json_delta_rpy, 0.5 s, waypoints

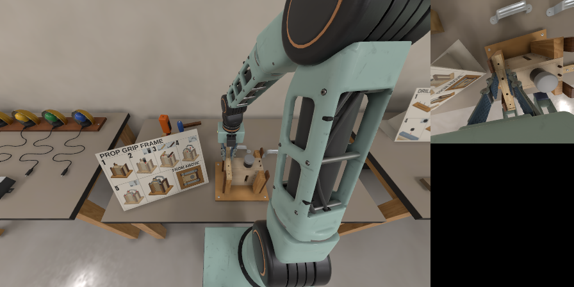R 400 77 932, 0 0 -100, 0 -100 0, 21. Base. Head 0 50. Camera -4 135 1502, 64 0 -77, 0 -100 0

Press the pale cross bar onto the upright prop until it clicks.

{"arm": {"position": {"x": 0.8, "y": -0.1, "z": -1.3}, "rotation": {"roll": 0.0, "pitch": -0.1, "yaw": 0.0}, "grip": 0.00}}
